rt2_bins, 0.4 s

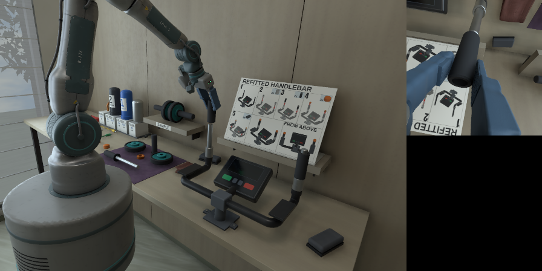R 484 -288 363, 42 -27 -87, 54 84 -1, 34. Base. Camera -511 -549 579, 91 26 -32, 29 -96 4

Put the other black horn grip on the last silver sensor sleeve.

0 127 129 120 128 128 128 165 128 128 128
